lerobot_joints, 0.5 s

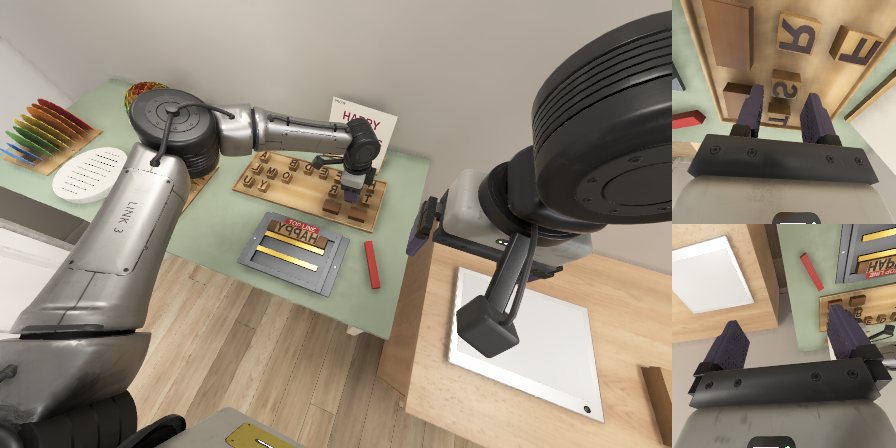R joints 117 31 -85 120 120 -94 91, 360 -80 319, 0 0 -100, 0 100 0, 94. L joints 97 22 -114 80 101 -70 -34, 600 113 48, 0 0 -100, 100 3 0, 45. Torso joints 297. Camera 220 23 567, 44 17 -88, 36 -93 0
{"right_j1.pos": 117.2, "right_j2.pos": 31.4, "right_j3.pos": -85.0, "right_j4.pos": 120.0, "right_j5.pos": 119.8, "right_j6.pos": -94.5, "right_j7.pos": 90.8, "right_grip.pos": 100, "left_j1.pos": 97.0, "left_j2.pos": 21.6, "left_j3.pos": -114.1, "left_j4.pos": 79.5, "left_j5.pos": 100.9, "left_j6.pos": -70.5, "left_j7.pos": -33.9, "left_grip.pos": 48, "t1.pos": 297.0}

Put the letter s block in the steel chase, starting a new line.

{"right_j1.pos": 117.1, "right_j2.pos": 31.5, "right_j3.pos": -85.1, "right_j4.pos": 120.1, "right_j5.pos": 119.7, "right_j6.pos": -94.4, "right_j7.pos": 90.8, "right_grip.pos": 100, "left_j1.pos": 95.6, "left_j2.pos": 21.0, "left_j3.pos": -115.6, "left_j4.pos": 79.1, "left_j5.pos": 99.9, "left_j6.pos": -68.2, "left_j7.pos": -33.0, "left_grip.pos": 27, "t1.pos": 298.0}
